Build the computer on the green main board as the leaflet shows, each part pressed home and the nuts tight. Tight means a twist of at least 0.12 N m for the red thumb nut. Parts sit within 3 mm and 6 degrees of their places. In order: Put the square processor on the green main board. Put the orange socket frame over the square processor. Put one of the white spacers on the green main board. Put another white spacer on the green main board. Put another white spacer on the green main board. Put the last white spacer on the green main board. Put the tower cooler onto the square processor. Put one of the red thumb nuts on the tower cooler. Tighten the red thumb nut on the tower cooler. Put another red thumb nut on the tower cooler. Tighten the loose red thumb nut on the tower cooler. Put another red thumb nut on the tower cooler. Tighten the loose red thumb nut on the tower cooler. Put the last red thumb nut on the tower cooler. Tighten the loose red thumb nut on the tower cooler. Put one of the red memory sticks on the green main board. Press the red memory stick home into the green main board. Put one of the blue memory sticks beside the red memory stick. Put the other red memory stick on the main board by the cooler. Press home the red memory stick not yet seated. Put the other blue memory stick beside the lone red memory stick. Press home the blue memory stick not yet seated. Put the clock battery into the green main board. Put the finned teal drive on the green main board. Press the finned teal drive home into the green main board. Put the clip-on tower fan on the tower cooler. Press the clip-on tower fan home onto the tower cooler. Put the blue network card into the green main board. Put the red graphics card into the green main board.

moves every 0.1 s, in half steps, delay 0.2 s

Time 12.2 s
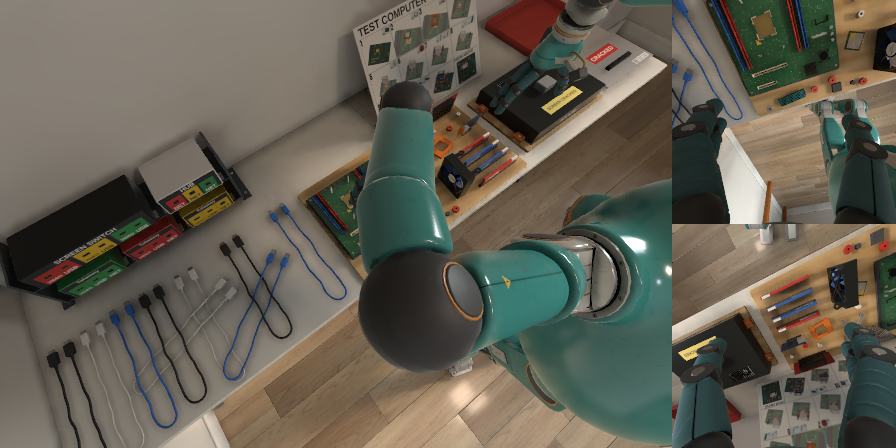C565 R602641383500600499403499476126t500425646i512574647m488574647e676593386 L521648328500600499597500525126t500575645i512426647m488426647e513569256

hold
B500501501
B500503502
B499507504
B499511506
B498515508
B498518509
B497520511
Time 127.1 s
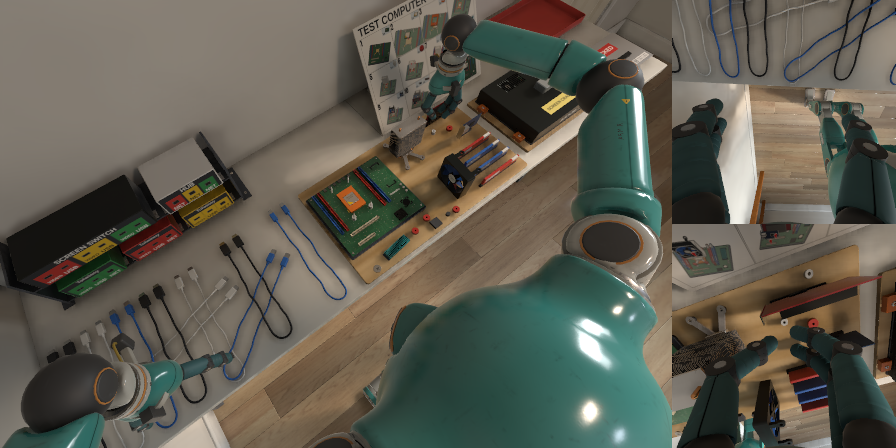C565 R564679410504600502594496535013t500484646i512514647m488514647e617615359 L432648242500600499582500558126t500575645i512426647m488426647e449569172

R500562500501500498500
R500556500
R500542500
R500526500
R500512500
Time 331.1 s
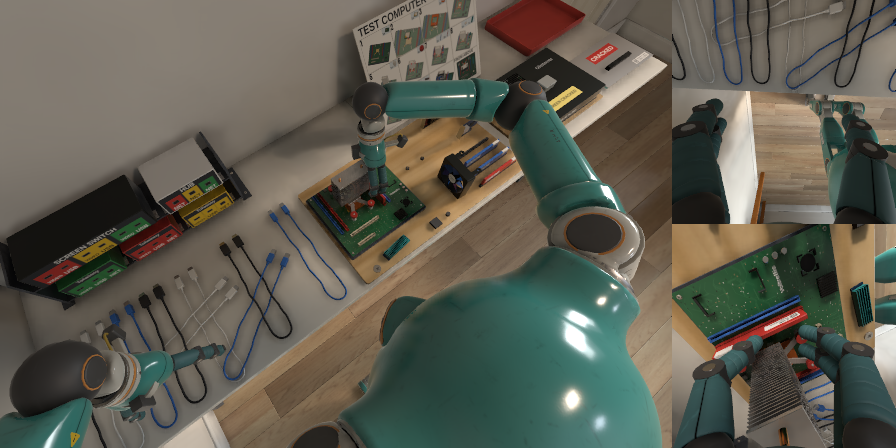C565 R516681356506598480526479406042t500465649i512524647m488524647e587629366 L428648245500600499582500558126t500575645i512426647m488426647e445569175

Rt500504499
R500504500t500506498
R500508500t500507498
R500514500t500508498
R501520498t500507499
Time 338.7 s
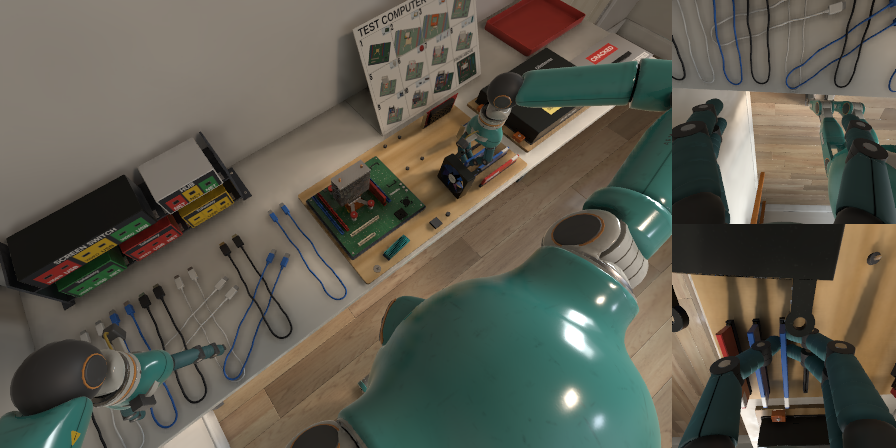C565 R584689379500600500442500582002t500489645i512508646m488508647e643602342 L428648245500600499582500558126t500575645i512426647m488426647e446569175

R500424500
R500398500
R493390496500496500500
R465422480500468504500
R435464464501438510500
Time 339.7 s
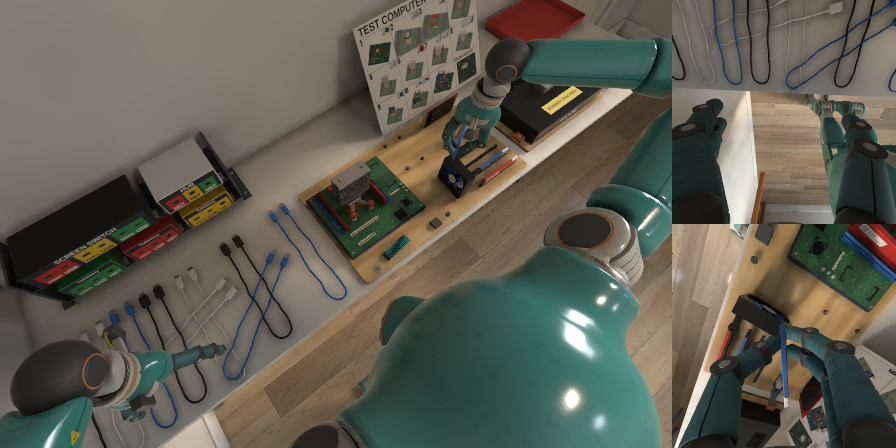C565 R561664367488599498403489523002t500490645i512508646m488508647e639601346 L428648245500600499582500558126t500575645i512426647m488426647e445568175

R405518449502412515500
R410526455503416514500
R418536462501426513500
R430554484500456507500
R442568506
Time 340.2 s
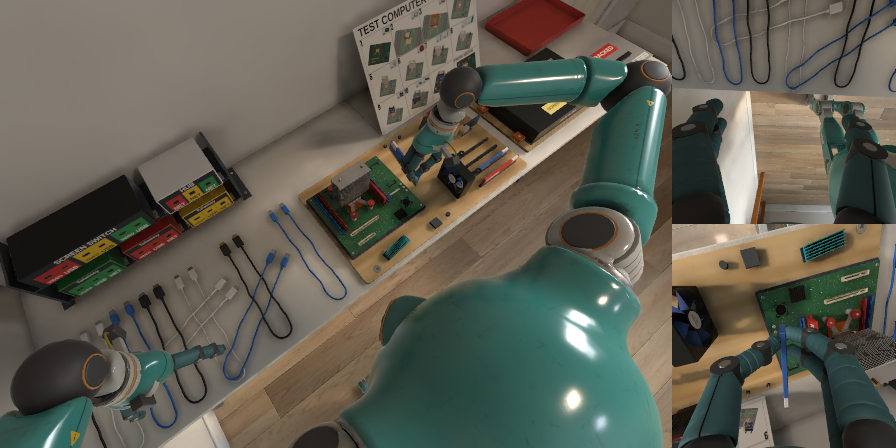C565 R537671353481597487417477449002t500490645i512508646m488508647e623616359 L428648245500600499582500558126t500575645i512426647m488426647e445568175

R458552514
R474526512
R487508506
R496502502
R500500500501500503500
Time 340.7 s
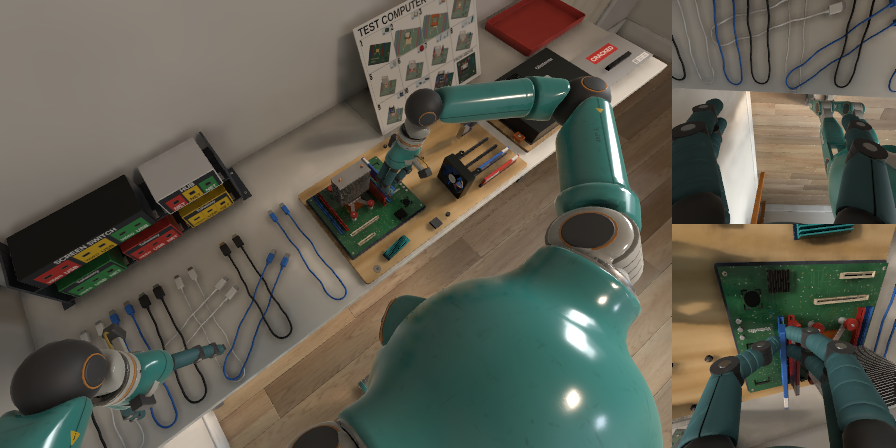C565 R526682355481597485421476444002t500490645i512508646m488508647e612626362 L428648245500600499582500558126t500575645i512426647m488426647e445568175

hold
hold
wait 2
R500502500
R502506501501500503500
R501510503500500504500e508496498
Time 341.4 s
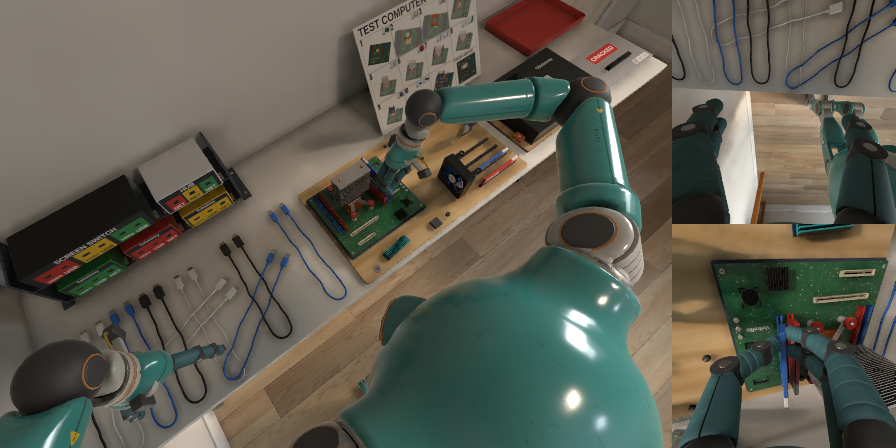C565 R526682355480597486421475444002t500490645i512508646m488508647e613626362 L428648245500600499582500558126t500575645i512426647m488426647e445568175

R501512503500500504500
R499508502
R500506500501500503500
R500508500
R501510498
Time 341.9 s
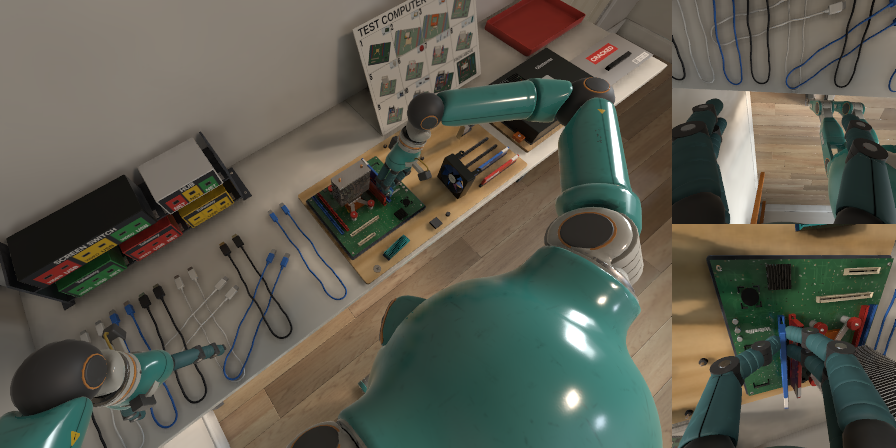C565 R526685356477596486422473444002t500490645i512508646m488508647e615626362 L428648245500600499582500558126t500575645i512426647m488426647e445568175

R498510499
R500510500
R500510500
R500500500
hold
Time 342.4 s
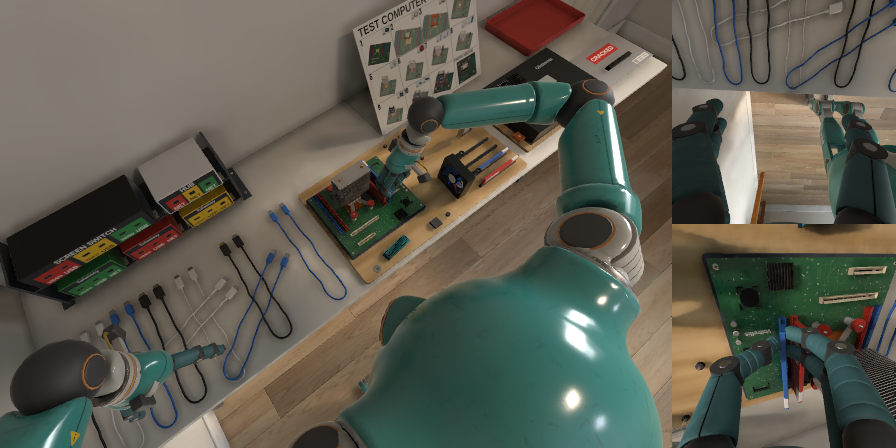C565 R526687355476596486422472444002t500489645i512508646m488508646e615627362 L428648245500600499582500558126t500575645i512426647m488426647e445568175

hold
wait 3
Rt500510496i500493498m500492497
Rt500504498i500497499m500497499
Rt500499500i500501500m500501500
Rt500498500i500502500m500502500
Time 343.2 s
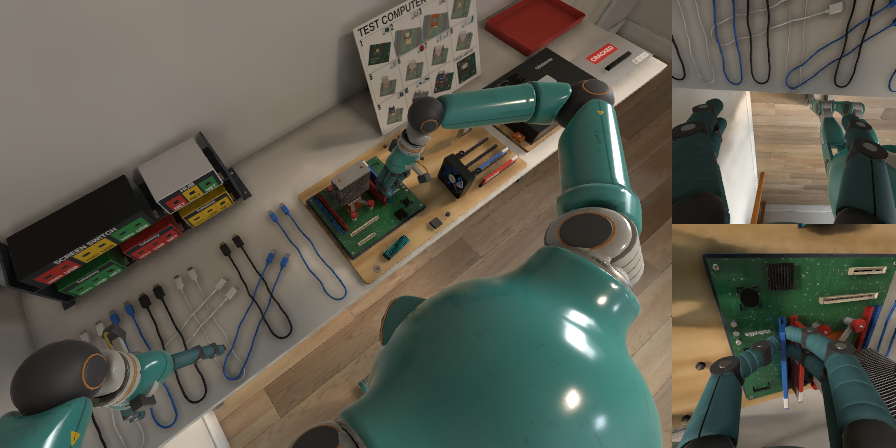C565 R526687355476596486422472444002t500489645i512508646m488508647e615627362 L428648245500600499582500558126t500575645i512426647m488426647e445568175

Rt500498500i500503500m500503500
hold
hold
Ri500503500
Rm500503500
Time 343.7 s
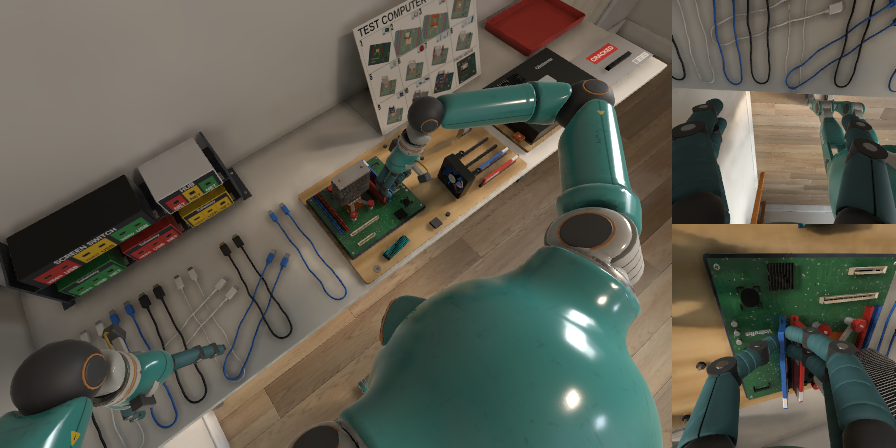C565 R526687356476596486422472444007t500486646i512509646m488509646e615627362 L428648245500600499582500558126t500575645i512426647m488426647e445568175

Ri500503501
Ri500504501
R498498499t500501499m500503501
R497496498t500501500m500503502
R495494497t500501500i500504502m500503502
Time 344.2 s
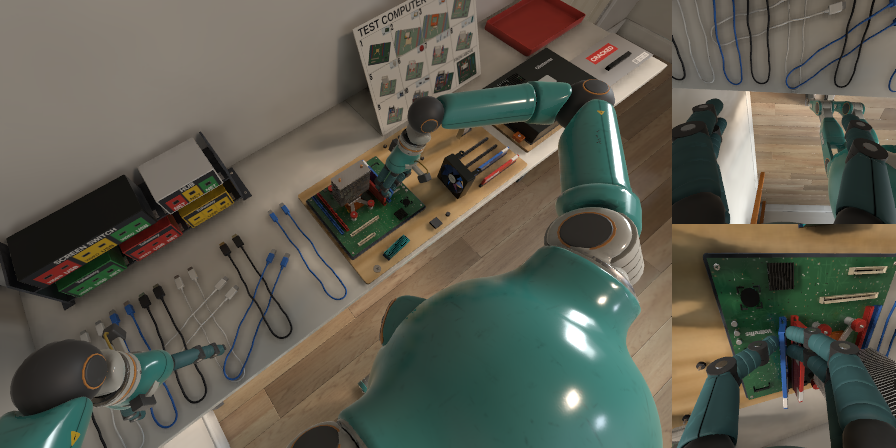C565 R526686356476596486422472444007t500486645i512510645m488510646e615627362 L428648245500600499582500558126t500575645i512426647m488426647e445568175

R494494494
R494494494m500504501
R493492496
R495484497
R498476499t500498500i500507501m500506501
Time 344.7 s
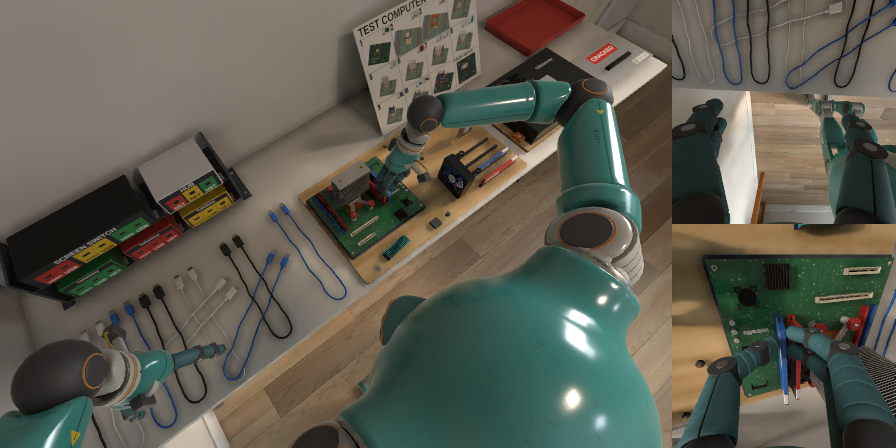C565 R525685355476596486422472444007t500487645i512511646m488511646e614626362 L428648245500600499582500558126t500575645i512426647m488426647e445568175

R501464503501492498500t500489500i500513500m500513500
R502456508501478498500t500488500i500510500m500510500
R502466511501454498500
R501486513502430497500
R500496514505416496500
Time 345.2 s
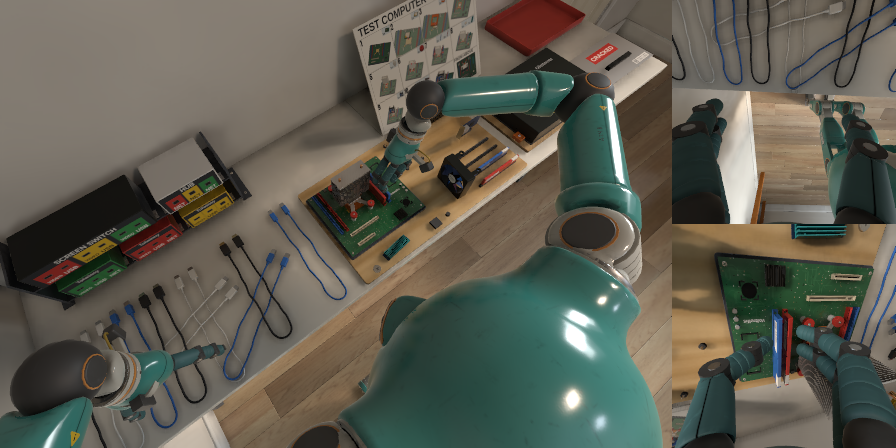C565 R525676356480596483433473431030t500476645i512523647m488523647e612623363 L428648245500600499582500558126t500575645i512426647m488426647e445568175

R500498514505414496500
R500500512505412496500
R496502510505414496500e451500509
R481510507505430496500e448502507
R468520501504450498500
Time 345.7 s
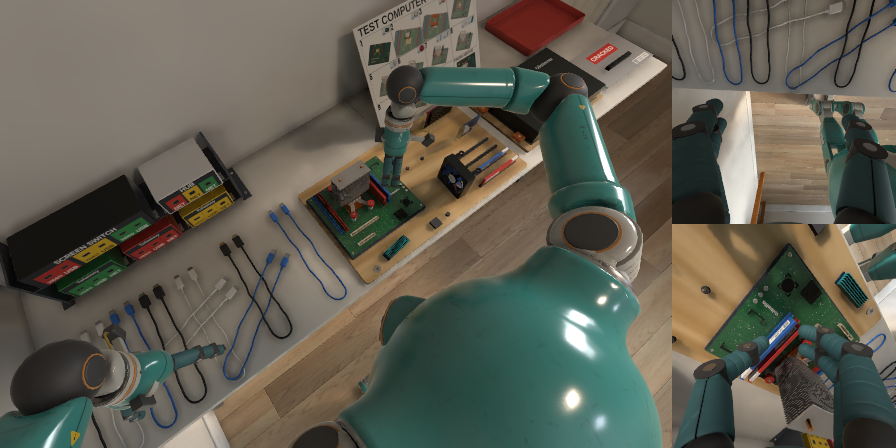C565 R526676359499597478502478403032t500475645i512524647m488524647e600625365 L428648245500600499582500558126t500575645i512426647m488426647e445569175

R466522497501472498500
R474518496501490498500
R486508496
hold
hold
